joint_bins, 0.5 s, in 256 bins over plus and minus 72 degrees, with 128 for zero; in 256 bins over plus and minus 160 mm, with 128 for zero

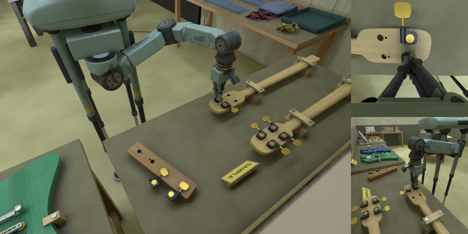R joints -108 103 77 99 75 100 1, 494 415 101, 1 2 -100, 10 -100 -2, 0. Torso joints 620. Base. Camera 1001 -50 665, -62 30 -73, 45 89 -1

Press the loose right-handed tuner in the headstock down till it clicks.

127 138 118 134 123 127 106 83 128 128 128 128
